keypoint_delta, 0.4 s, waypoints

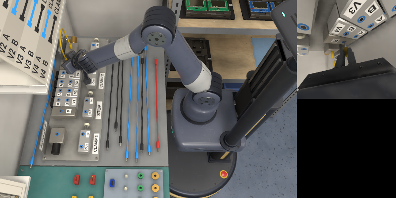R -316 988 720, -58 66 48, -64 0 -76, 12. Base. Camera 1073, 3 88 48, 100 -4 0

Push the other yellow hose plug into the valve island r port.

R501515500492500491507500508 B500500500
